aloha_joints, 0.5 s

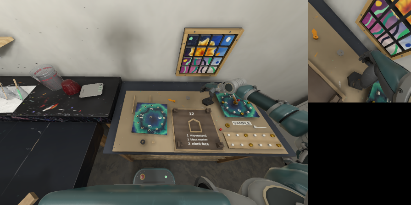R joints 58 68 -73 85 77 -39 4, 591 -363 881, 0 0 -100, 97 25 1, 76, tips 15 1 124, 21 92 125, 4 92 126, -12 93 122, -28 94 107. Torso joints 729. Base. Head 0 54. Camera 126 -5 1441, 59 0 -81, 0 -100 0
[1.010, 1.178, -1.269, 1.483, 1.338, -0.683, 0.068, 0.79, 0.015, 0.001, 0.124, 0.021, 0.092, 0.125, 0.004, 0.092, 0.126, -0.012, 0.093, 0.122, -0.028, 0.094, 0.107, 0.729, 0.000, 0.000, 0.000, 0.001, 0.942]

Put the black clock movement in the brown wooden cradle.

[1.008, 1.220, -1.235, 1.443, 1.506, -0.706, -0.155, 0.79, 0.015, 0.002, 0.124, 0.021, 0.092, 0.125, 0.004, 0.092, 0.126, -0.012, 0.092, 0.121, -0.028, 0.094, 0.108, 0.729, 0.000, 0.000, 0.000, 0.001, 0.941]
